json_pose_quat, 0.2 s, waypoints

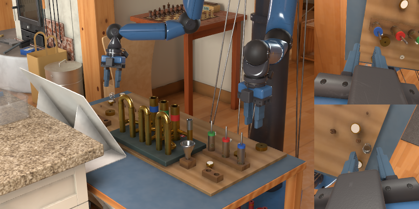R 440 -404 84, 26 15 -95, 50 -87 0, 40. L 490 408 174, 0 0 -100, 0 -100 0, 28. Base. Camera 1668 1336 829, -60 -71 -37, -75 66 -3
{"right": {"position": [0.440, -0.404, 0.084], "rotation": [0.038, -0.955, -0.254, -0.145], "gripper": 0.040}, "left": {"position": [0.490, 0.408, 0.174], "rotation": [0.000, 1.000, 0.000, 0.000], "gripper": 0.028}, "base": [0.000, 0.000, 0.000]}

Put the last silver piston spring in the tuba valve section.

{"right": {"position": [0.445, -0.400, 0.052], "rotation": [0.038, -0.956, -0.251, -0.144]}}
